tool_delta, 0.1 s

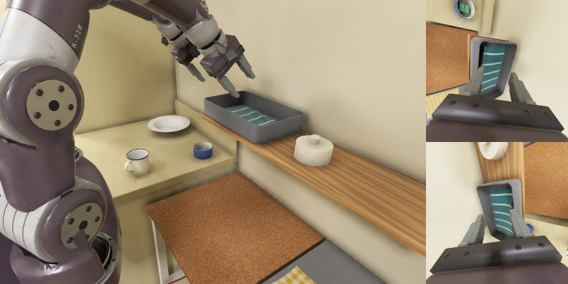R 76 173 680, 56 75 35, -64 66 -40, 55. L -19 173 846, 55 76 35, 64 -65 41, 55. Base. Camera 1473, 0 46 89, 100 0 0

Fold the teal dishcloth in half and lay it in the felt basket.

done
